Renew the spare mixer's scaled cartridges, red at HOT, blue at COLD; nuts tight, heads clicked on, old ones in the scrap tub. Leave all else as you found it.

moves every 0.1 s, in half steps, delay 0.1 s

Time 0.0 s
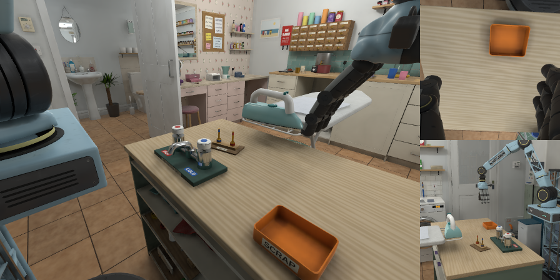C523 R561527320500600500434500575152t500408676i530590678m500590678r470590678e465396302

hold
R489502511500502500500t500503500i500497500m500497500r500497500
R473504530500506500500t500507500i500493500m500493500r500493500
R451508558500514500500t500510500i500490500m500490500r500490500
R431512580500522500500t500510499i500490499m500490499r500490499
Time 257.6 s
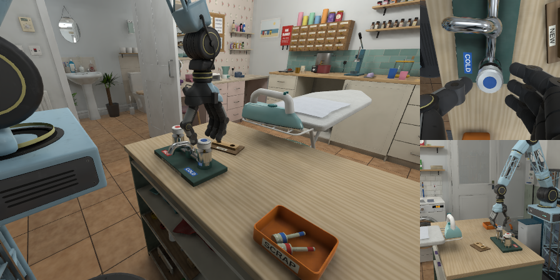C523 R490560400500600500578500563056t500459676i530539678m500539678r470539678e445392362

hold
R500498500
hold
hold
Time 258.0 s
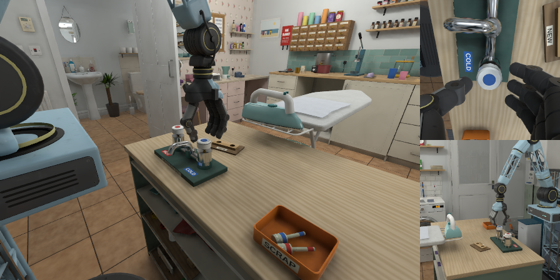C523 R490558400500600500578500563056t500459676i530539678m500539678r470539678e443391360

Rt500504500i500497500m500496500r500497500
Rt500507500i500493500m500493500r500494500
Rt500510500i500490500m500490500r500490500
Rt500511500i500489500m500489500r500489500
Rt500512500i500489500m500489500r500489500
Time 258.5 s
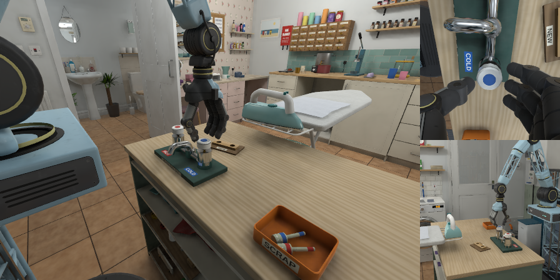C523 R490558400500600500578500563041t500466676i530531678m500531678r470531678e443391360

Rt500512500i500489500m500489500r500489500
Rt500503499i500499500m500498499r500499500
Rt500511496i500494498m500494498r500494498
Rt500503500i500498500m500497500r500498500
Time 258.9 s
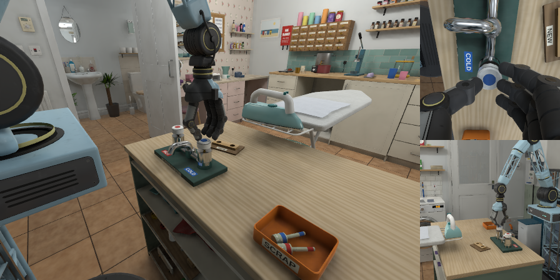C523 R490558400500600500578500563021t500477676i530522678m500521678r470522678e443391360

Rt500503501i500496501r500496501
Ri500497501m500498501r500497501
Rt500509497i500495498m500495498r500495498
Rt500501500i500499500m500499500r500499500
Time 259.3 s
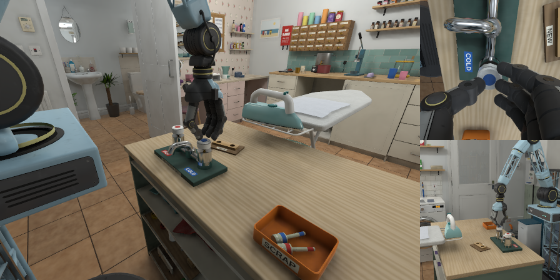C523 R490558400500600500578500563014t500480676i530518678m500518678r470519678e443391360

Rt500499500
R500502500i500501501r500501501
R500504500
R500504500
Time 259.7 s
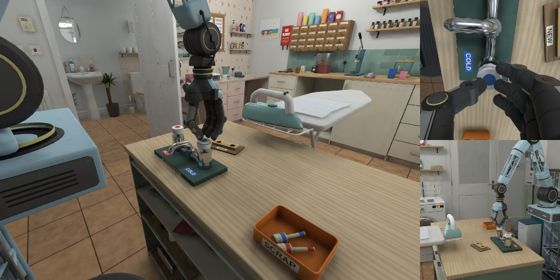C523 R490558400500600500578500563011t500482675i530517678m500517678r470517678e443391360

Rt500499501
hold
hold
R500504500t500503500i500497500m500497500r500497500
R500510500t500505500i500495500m500495500r500495500
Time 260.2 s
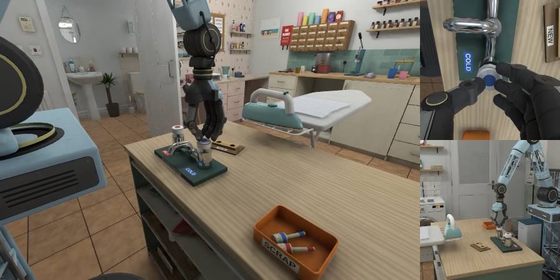C523 R490559400500600500578500563012t500481676i530517678m500516678r470517678e444391361

R500516500t500505500i500495500m500495500r500495500
R500520500t500505500i500494500m500495500r500495500
R502526501t500506500i500494500m500495500r500495500
R502532501i500495500m500495500r500495500
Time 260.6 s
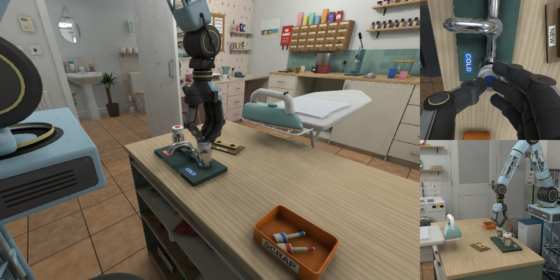C523 R490559400500600500578500563006t500483676i530511678m500513678r470511678e444391362

R502534501r500496500
R504536501t500506500m500495500
R503538503
R503536503
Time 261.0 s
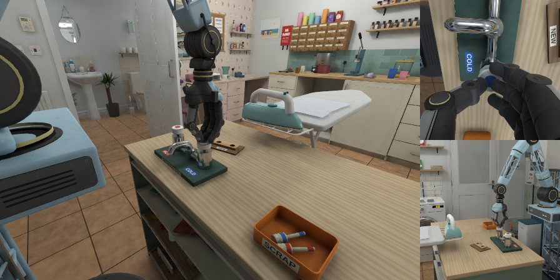C523 R490559400499600499578502563002t500485676i530507678m500510678r470507678e445392362

R503528503
R503502503500500500500
Rt500506500
Rt500502499i500499500r500499500
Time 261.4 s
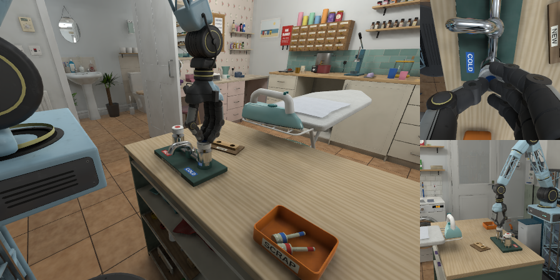C523 R490559400498600498578503563000t500487676i530507678m500508678r470507678e445392362

Rt500503498i500498499m500497499r500498499
hold
R501502498t500500499i500502500m500500499r500502500
R501498498504500495500t500489501i500515502m500512501r500515502
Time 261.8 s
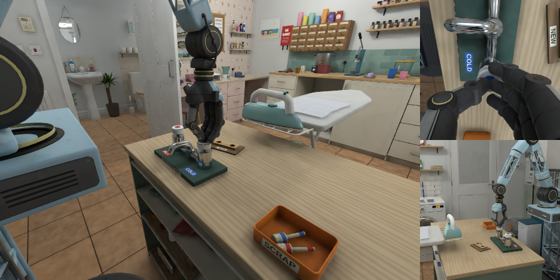C523 R490559400498600499578502563000t500488676i530506678m500508678r470506678e445392362

R501496498t500476501i500527501m500523501r500527501
R499494497503502497500t500473500i500521499m500527500r500521499
Ri500520499m500520499r500520499
R500500500500500500500
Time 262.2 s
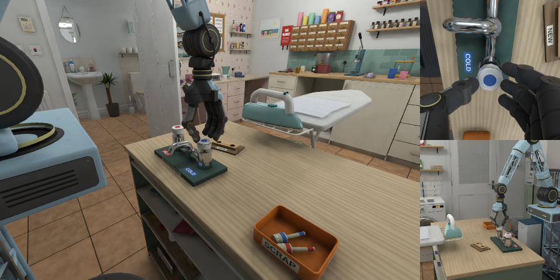C523 R490559400501600501578499562041t500467676i530529678m500531679r470528678e443391360

R500502500
Rt500498500
hold
hold
R498512499
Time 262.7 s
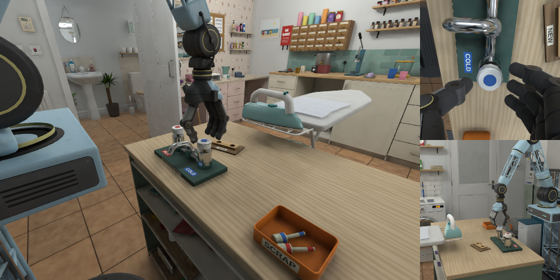C523 R490559400500600501578499563055t500460676i530538678m500538678r470538678e444391360

R497522497
R499530497
R500528500
R500524500
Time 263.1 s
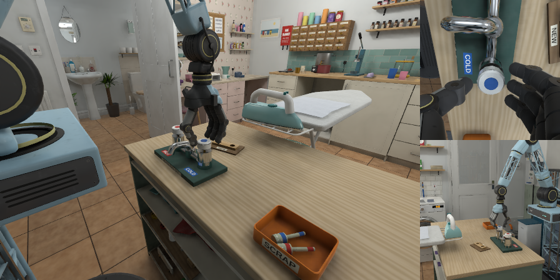C523 R490563400500600501578499563055t500460676i530538678m500538678r470538678e446393363

R498516499
R500508500
hold
hold
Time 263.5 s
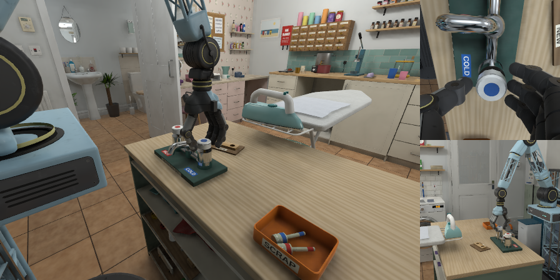C523 R490566400500600501578499563055t500460676i530538678m500538678r470538678e449394365

hold
Rt500502500i500498500m500499500r500498500
Rt500505500i500495500m500495500r500495500
Rm500492500
Rt500505500i500495500m500495500r500495500
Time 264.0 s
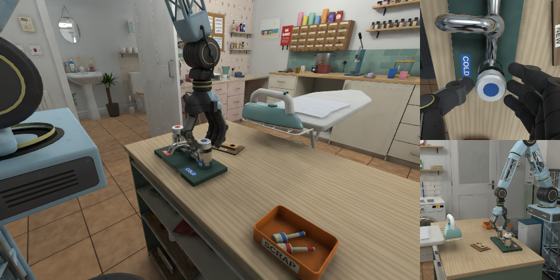C523 R490566400500600501578499563049t500463676i530535678m500535678r470534678e449394365

Rt500505500i500495500m500501500r500495500
Rt500501500i500495500r500495500
Rt500501500i500501500m500497500r500501500
Ri500502500r500502500
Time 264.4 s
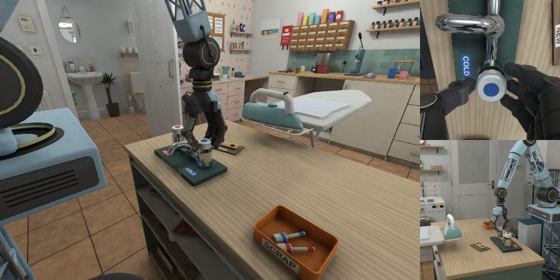C523 R490566400500600501578499563048t500465676i530530678m500536678r470530678e449394365

Rt500502500i500501500m500495500r500501500
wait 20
R498496499
R498492499
R500490500
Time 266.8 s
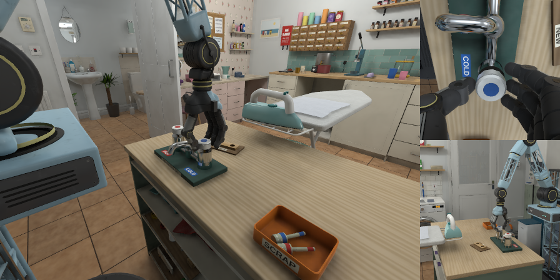C523 R490566400500600501578499563047t500465676i530531678m500536679r470531678e448394365

R500488500
hold
hold
hold
